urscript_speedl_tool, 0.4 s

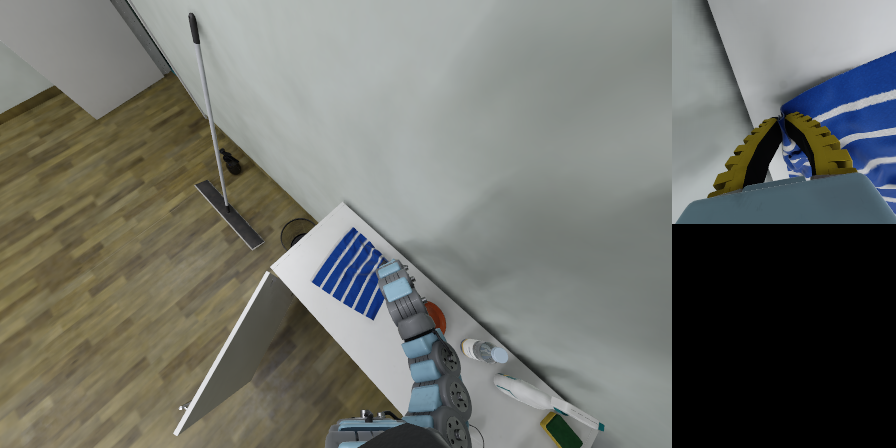R 223 946 175, 23 94 25, -61 34 -71, 4. Base. Head -25 69. Camera 1810, 0 93 36, 100 0 0

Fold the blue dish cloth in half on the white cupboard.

speedl(in_tool([0.011, 0.052, 0.041, 0.28, -0.02, -0.12]), a=5)
rq_move(241)
set_base([0.000, 0.000, 0.000])
set_head([0.00, 0.00])
